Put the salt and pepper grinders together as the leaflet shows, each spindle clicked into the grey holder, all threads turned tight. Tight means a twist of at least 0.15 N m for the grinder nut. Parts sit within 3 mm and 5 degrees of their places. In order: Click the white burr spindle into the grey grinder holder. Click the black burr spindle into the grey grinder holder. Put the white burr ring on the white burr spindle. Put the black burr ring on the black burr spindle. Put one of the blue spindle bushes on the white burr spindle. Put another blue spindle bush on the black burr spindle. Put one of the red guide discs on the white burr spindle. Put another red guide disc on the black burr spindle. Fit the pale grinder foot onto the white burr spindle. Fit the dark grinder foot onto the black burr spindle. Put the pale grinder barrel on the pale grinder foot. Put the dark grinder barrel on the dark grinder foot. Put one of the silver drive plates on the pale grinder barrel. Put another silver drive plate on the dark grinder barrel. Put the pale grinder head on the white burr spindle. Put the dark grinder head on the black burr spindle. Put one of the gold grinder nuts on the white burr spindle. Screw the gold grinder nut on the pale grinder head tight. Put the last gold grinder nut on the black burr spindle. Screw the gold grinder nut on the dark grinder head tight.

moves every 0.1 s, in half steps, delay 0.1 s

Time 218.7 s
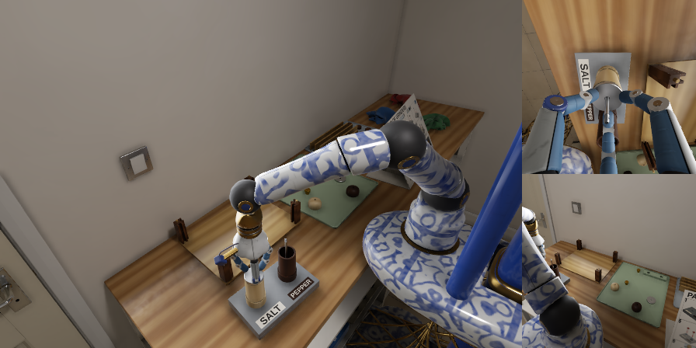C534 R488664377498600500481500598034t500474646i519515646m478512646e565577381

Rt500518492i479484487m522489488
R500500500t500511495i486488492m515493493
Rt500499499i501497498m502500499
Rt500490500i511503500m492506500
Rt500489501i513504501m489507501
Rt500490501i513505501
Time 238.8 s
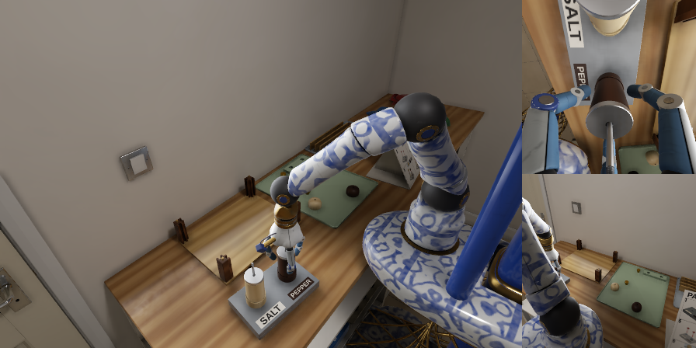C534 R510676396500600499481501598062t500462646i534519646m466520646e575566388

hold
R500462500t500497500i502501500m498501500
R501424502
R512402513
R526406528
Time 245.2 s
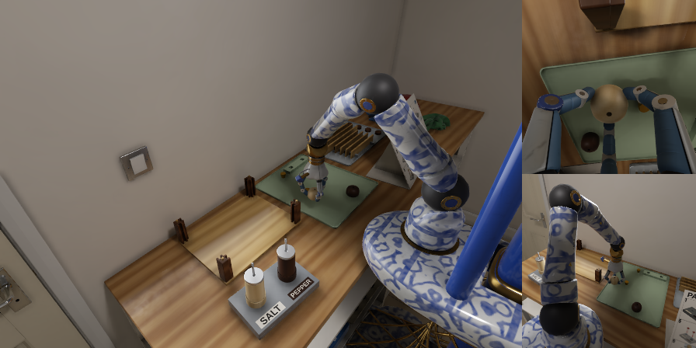C534 R542682481499600500481500598046t500468646i527515646m473516646e569566426

R460426425
R452440416
R452448411
R452450409i485494494m516490494e525486457
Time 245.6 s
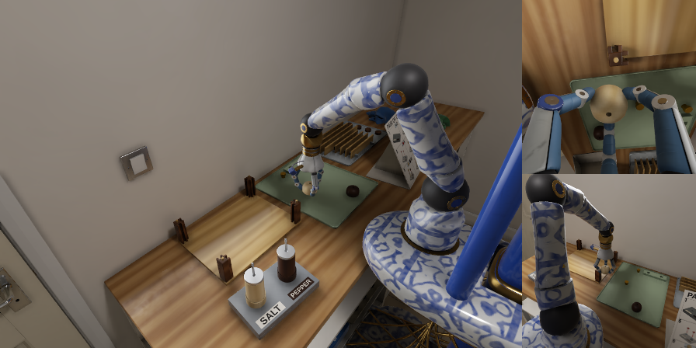C534 R534666467500600500481500598046t500469646i526514646m473516646e579559415

R452452409
R450458405
R450462405
R450466405
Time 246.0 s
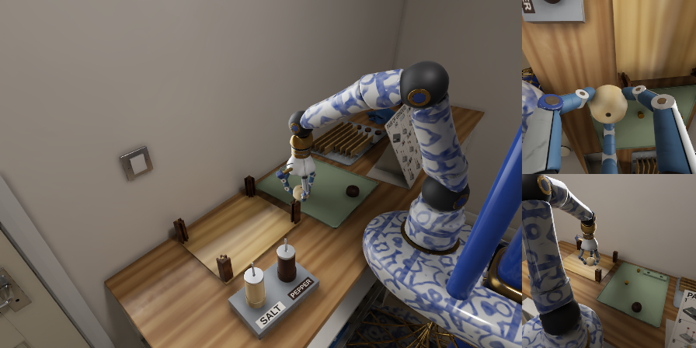C534 R524656447500600500481500598046t500469646i526514646m473516646e584557407

R448472404
R449476401
R449482401
R449486401i485495495m516489493e480520460
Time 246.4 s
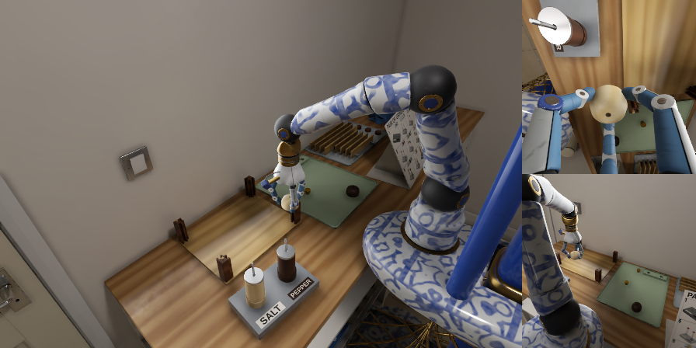C534 R512649425500600500481500598046t500469646i526514646m473516646e583558399

R447492402e473524457
R448494399e472526459
R447496402e469530461
R448498399e467536459
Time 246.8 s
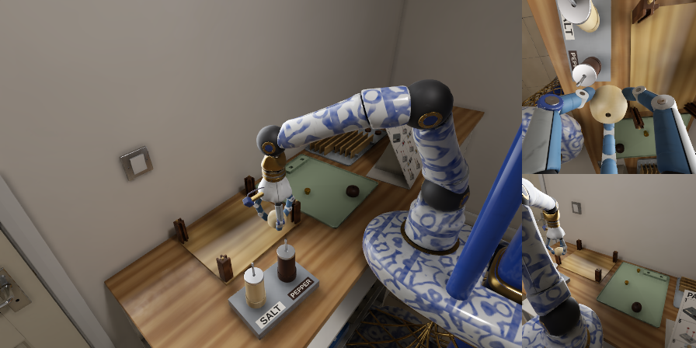C534 R502647404501600500481500598046t500469646i525515646m472516646e577564390

R447502402e464540462
R450504403e463542463
R456504418e467538469
R467504435e473534477
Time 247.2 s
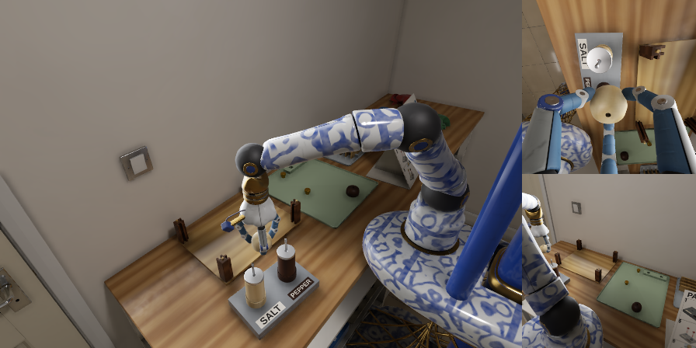C534 R492647386501600501481500598046t500469646i525515646m472516646e571571384

R482502466
R494500489
hold
hold
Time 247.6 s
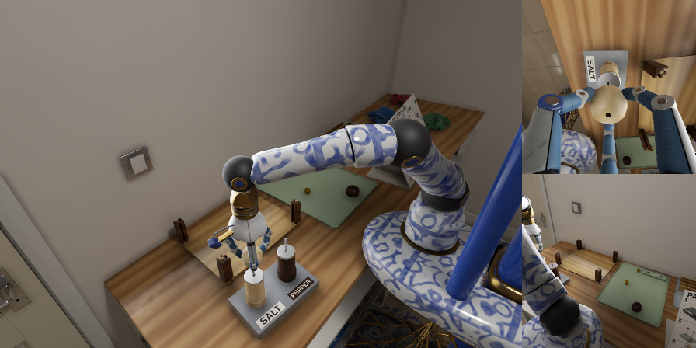C534 R488648377501600500481500598046t500469646i525515646m472516646e567575381

hold
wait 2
R500502500i485496495
R497506500
R496508498
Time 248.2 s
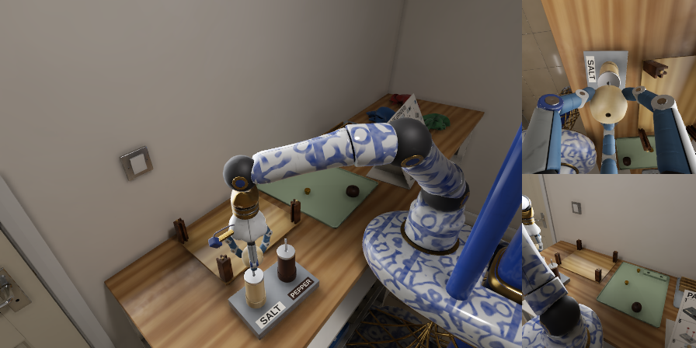C534 R488648377500600500481500598046t500469646i525515646m472516646e567575381

R497510500
R500510500
R500510500
R500510500
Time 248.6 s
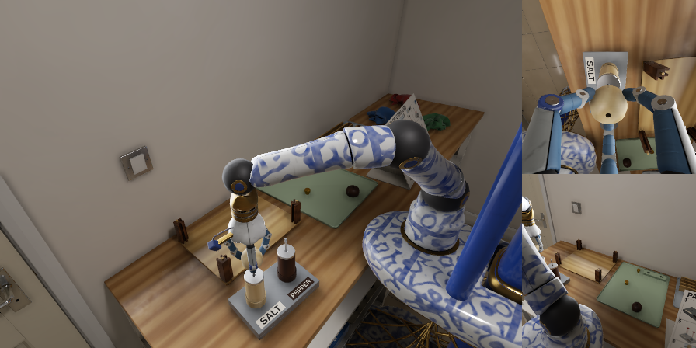C534 R487650376500600500481500598046t500469646i525515646m472516646e567576380

R500510500
R500510500
R500510500
R500510500
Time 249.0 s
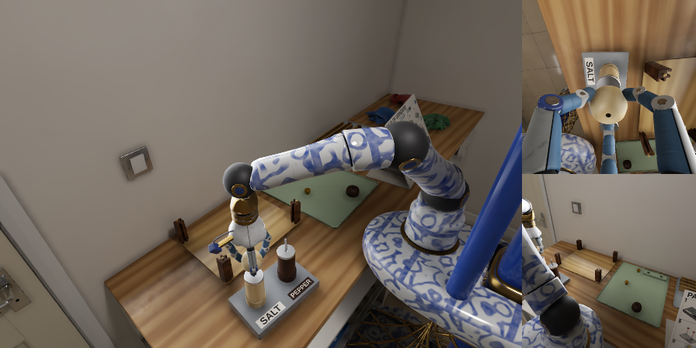C534 R487653376500600500481500598046t500469646i525516646m472516646e566577380

R500510500
R501508502
R500498500
R500498500
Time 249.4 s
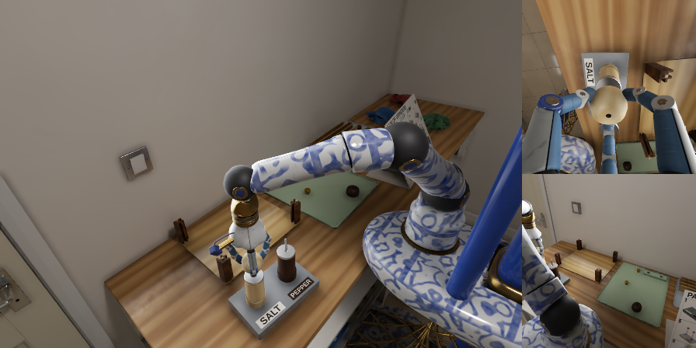C534 R487653376500600500481500598046t500469646i525516646m472516646e566577380

hold
hold
hold
Rt499511496i486494495m518490493
hold
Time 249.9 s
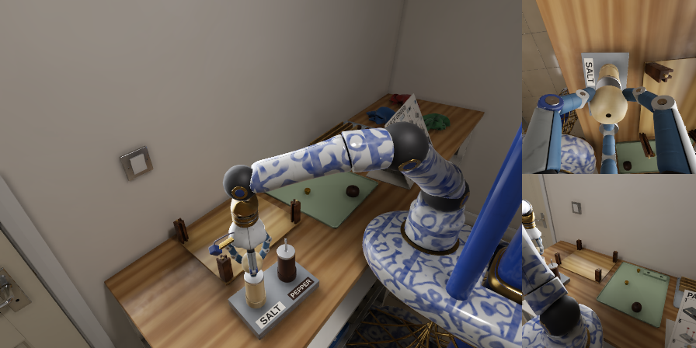C534 R487653376500600500481500598046t500469646i525516646m472516646e566577380

R503500500
hold
hold
R498500501
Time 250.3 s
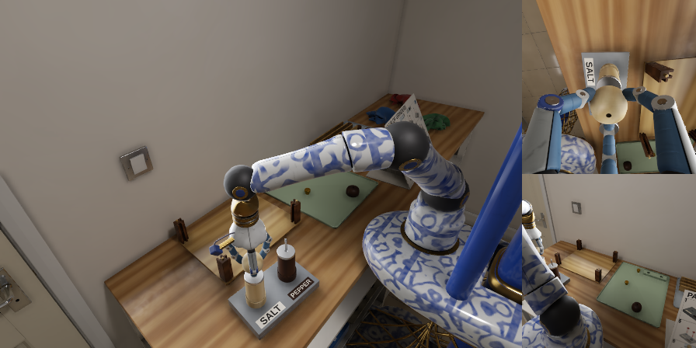C534 R487653376500600500481500598046t500470646i525516646m472516646e566577380

R498502501
R500504500
R503504500
R503504500
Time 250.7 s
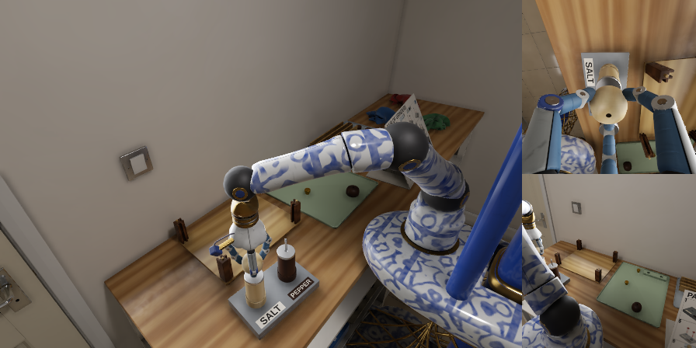C534 R487654376500600500481500598046t500470646i525516646m472516646e566577380

R500502500t499510497i487495496m518490493
hold
hold
hold
R500516500
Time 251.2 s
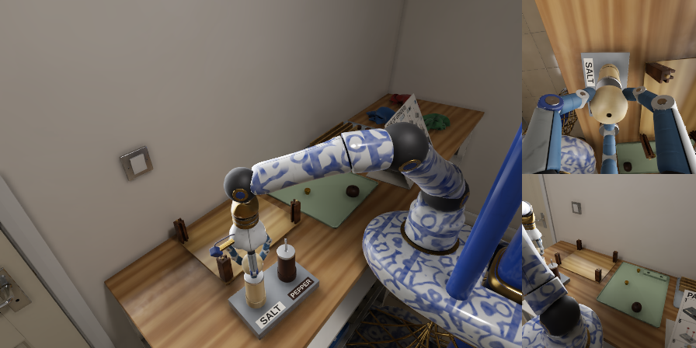C534 R487655376500600500481500598046t500470646i525516646m472517646e566577380

R500534500
R500538500
R501532502
R501518502
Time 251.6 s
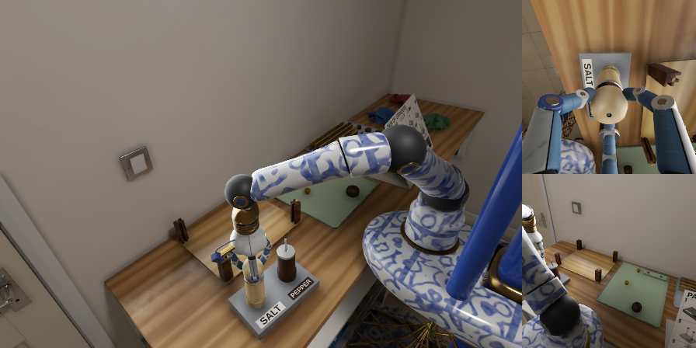C534 R487660376501600500481500598046t500470646i525516646m472517646e565578379

hold
Rt499510496m519489492
hold
Rt499508498i490496497m514492495
Rt500503499i496499499m505497498
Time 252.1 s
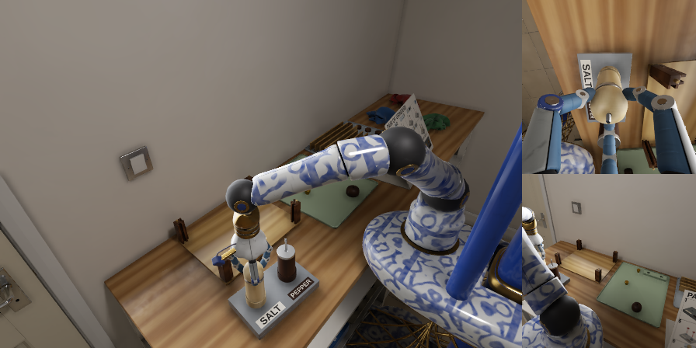C534 R487662376500600500481500598046t500469646i526515646m473517646e565579379

Rt500499500i500501500m499500500
Rt500499500i501501500m499501500
Rt500498500i502501500m499501500
Rt500498500i502501500m498501500
Rt500494500i506504500m495503500
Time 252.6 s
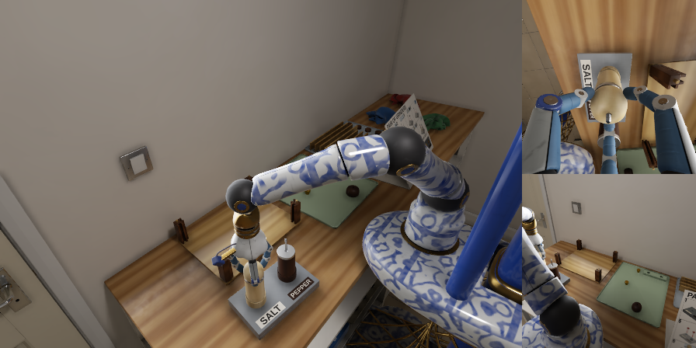C534 R487662376500600500481500598050t500467646i527516646m471518646e565579379

Rt500494500i506504500m495503500
Ri505503500m496501500
Ri503501500
hold
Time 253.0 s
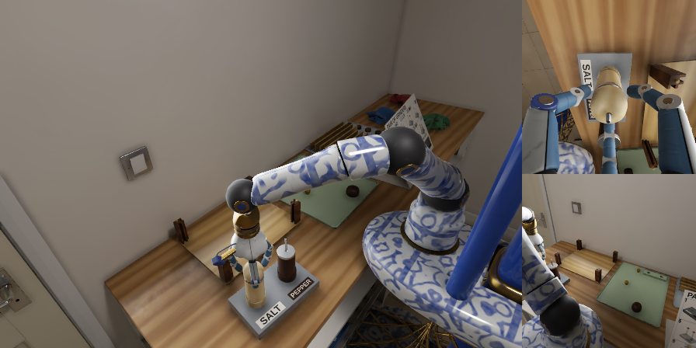C534 R487662376500600500481500598062t500461646i533520647m466520646e565579379

hold
R504466505t500498500i502501500m499501500
R511436512
R531434539
R552454566
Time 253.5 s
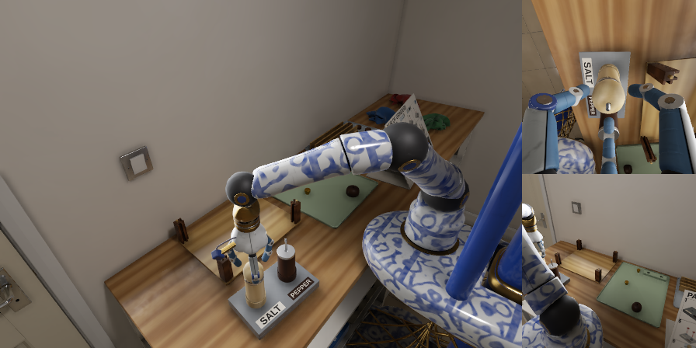C534 R488656377500600500481500598065t500460646i535520647m465520646e567576380

R564470582
R568476584
R567478587e554454539
R568480589e554458539
